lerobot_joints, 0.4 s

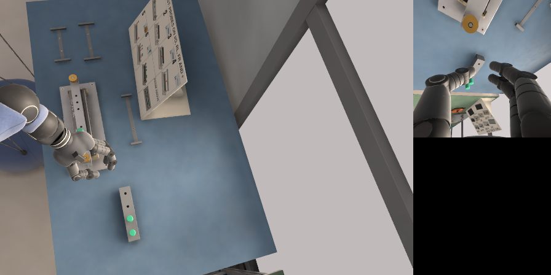R joints 130 64 -129 128 -72 -15 107, 690 -438 1005, 43 -14 -89, 68 70 22, 28, tips 0 -26 176, 15 24 178, -15 25 178. Torso joints 650. Base. Camera 876 -683 2002, 13 36 -93, 99 6 16
{"j1.pos": 130.3, "j2.pos": 63.7, "j3.pos": -129.4, "j4.pos": 128.1, "j5.pos": -72.2, "j6.pos": -14.9, "j7.pos": 106.6, "grip.pos": 18, "thumb_x.pos": 0.0, "thumb_y.pos": -25.7, "thumb_z.pos": 176.3, "index_x.pos": 15.2, "index_y.pos": 24.5, "index_z.pos": 178.2, "middle_x.pos": -15.2, "middle_y.pos": 24.8, "middle_z.pos": 178.0, "t1.pos": 650.1, "forward.pos": 0.0, "left.pos": 0.0, "turn_left.pos": 0.0}

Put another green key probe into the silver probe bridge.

{"j1.pos": 127.0, "j2.pos": 60.3, "j3.pos": -130.4, "j4.pos": 106.0, "j5.pos": -73.0, "j6.pos": 2.7, "j7.pos": 88.9, "grip.pos": 18, "thumb_x.pos": 0.0, "thumb_y.pos": -25.0, "thumb_z.pos": 176.2, "index_x.pos": 15.2, "index_y.pos": 24.4, "index_z.pos": 178.2, "middle_x.pos": -15.2, "middle_y.pos": 24.7, "middle_z.pos": 178.0, "t1.pos": 649.6, "forward.pos": 0.0, "left.pos": 0.0, "turn_left.pos": 0.0}
